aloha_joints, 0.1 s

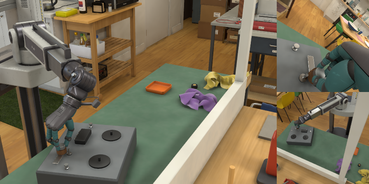R joints 36 88 128 -41 -80 81, 501 -481 120, -3 -6 -100, -39 -92 7, 13, tips 22 34 120, 23 65 123, 4 58 121, -8 28 65, -17 31 56. Torso joints 713. Base. Camera 1107 -1296 777, -33 84 -43, 93 36 -1
[0.636, 1.535, 0.128, -0.707, -1.396, 1.410, 0.14, 0.022, 0.034, 0.120, 0.023, 0.065, 0.123, 0.004, 0.058, 0.121, -0.008, 0.028, 0.065, -0.017, 0.031, 0.056, 0.713, 0.000, 0.000, 0.000]

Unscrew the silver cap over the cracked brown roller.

[0.647, 1.533, 0.112, -0.693, -1.291, 1.298, 0.00, 0.024, 0.078, 0.088, 0.019, 0.034, 0.110, 0.005, 0.040, 0.110, -0.008, 0.029, 0.063, -0.016, 0.031, 0.058, 0.713, 0.000, 0.000, 0.000]
